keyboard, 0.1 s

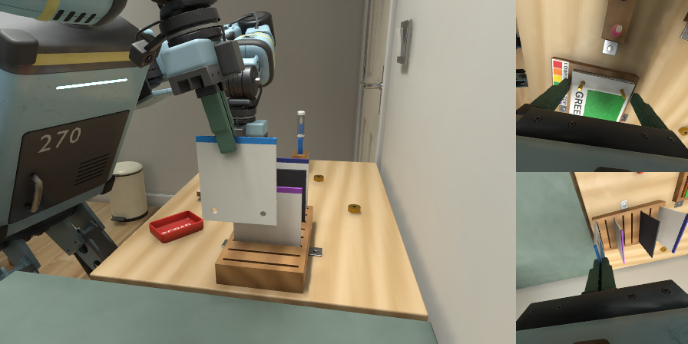R -40 113 439, 26 96 -4, 20 -2 98, 2. L -39 278 796, 1 100 -1, 98 -1 -21, 110. Base. Camera 320, -1 33 94, 100 2 0

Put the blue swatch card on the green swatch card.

R> a13 r14 w6 i1 x2 L> r4
